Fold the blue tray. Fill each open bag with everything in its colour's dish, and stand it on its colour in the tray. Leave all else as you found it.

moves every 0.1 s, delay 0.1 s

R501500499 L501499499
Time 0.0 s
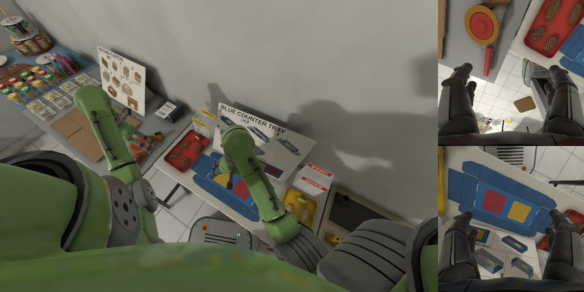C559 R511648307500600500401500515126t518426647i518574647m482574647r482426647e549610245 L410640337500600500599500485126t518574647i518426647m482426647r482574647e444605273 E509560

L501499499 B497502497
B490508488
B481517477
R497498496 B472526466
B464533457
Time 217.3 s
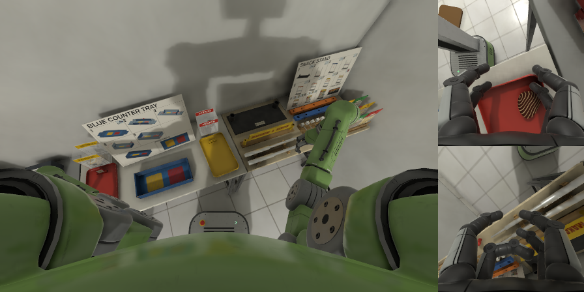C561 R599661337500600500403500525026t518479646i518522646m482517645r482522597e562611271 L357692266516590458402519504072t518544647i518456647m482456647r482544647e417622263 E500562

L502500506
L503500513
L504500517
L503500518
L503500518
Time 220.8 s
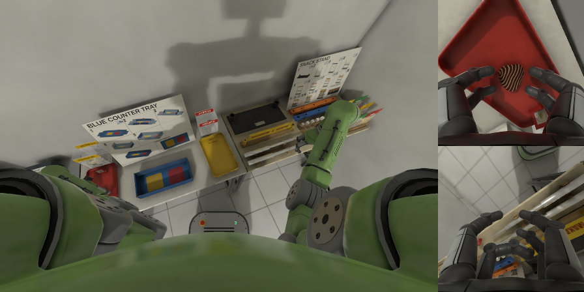C561 R599661337500600500403500525026t518479646i518522646m482517645r482522597e562611271 L353697292500600500407500536053t518536638i518468634m482467634r482532634e423627261 E500562

L501507500t500496497i500503499m500503499r500497499
L500504499t500499499i500500499m500500499r500500499
Lt500500501i500501499m500501499r500499499
L501500499t500497499i500505498m500505498r500495498
Lt500499499i500499500m500499500r500501500
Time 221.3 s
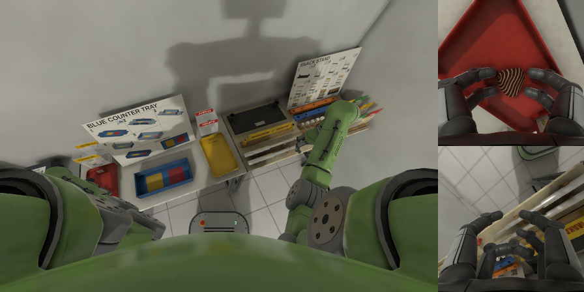C561 R599661337500600500403500525026t518479646i518522646m482517645r482522597e562611271 L353700292500600500407500536047t518532632i518469631m482469631r482531631e422627261 E500562

Lt500500498
Lr500503500
Lt500497500i500505500m500505500r500495500
Lt500496500i500505500m500505500r500495500
Lt500496500i500505500m500505500r500495500
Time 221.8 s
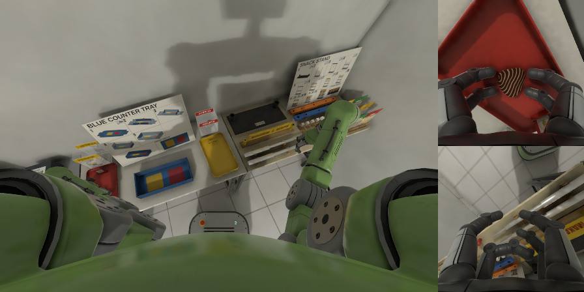C561 R599661337500600500403500525026t518479646i518522646m482517645r482522597e562611271 L353700292500600500407500536043t518530631i518471631m482471631r482529631e423627261 E500562

Lt500495500i500505500m500505500r500495500
L500500499i500505500m500505500r500495500
Li500505500m500505500r500495500
Lt500502500i500501500m500501500r500499500
Lt500500499i500504498m500505498r500496498
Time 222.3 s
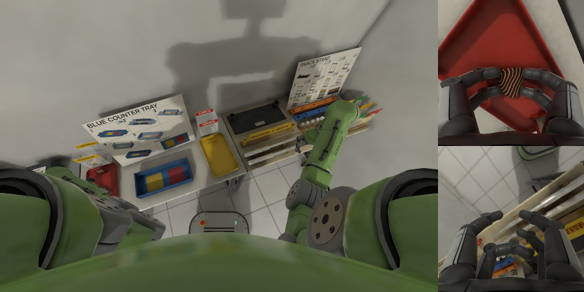C561 R599661337500600500403500525026t518479646i518522646m482517645r482522597e562611271 L353700292500600500407500536033t518525631i518476631m482476631r482523631e422627261 E500562

Lt500498498i500506497m500506497r500494497
hold
hold
Li500504499
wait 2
L500499499
L501497499
L501494499
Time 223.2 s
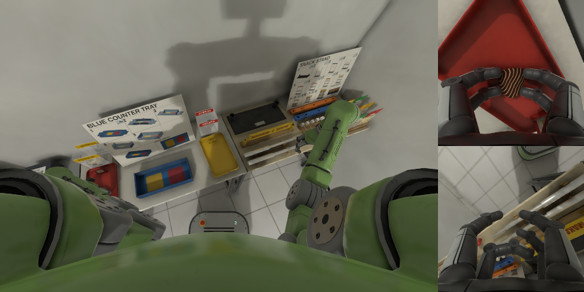C561 R599661337500600500403500525026t518479646i518522646m482517645r482522597e562611271 L353700292500600500407500536032t518525630i518478630m482477631r482523630e422627261 E500562

L500491499
L500487499
L500482500
L500484500
L500491499
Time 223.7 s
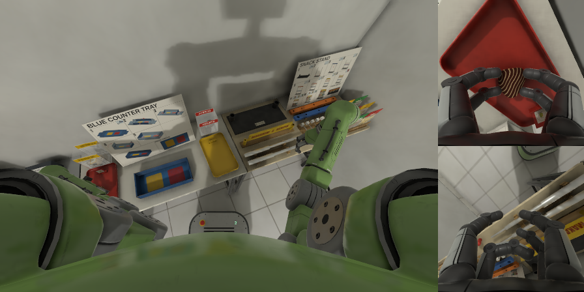C561 R599661337500600500403500525026t518479646i518522646m482517645r482522597e562611271 L353695292500600500407500536032t518525630i518478630m482477631r482523630e423626261 E500562

hold
hold
L504486501
Re500499500 L509471503e507498499
L516458508500496500500
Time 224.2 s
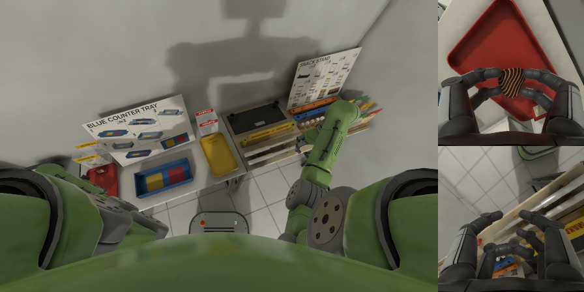C561 R599661337500600500403500525026t518479646i518522646m482517645r482522597e562611271 L353691292500600500407500536032t518525630i518478630m482477631r482523630e424625261 E500562

L523453516500491500500
L527464528500481499500
L530482539500471499500
L533494545500466499500
L538498546500467499500
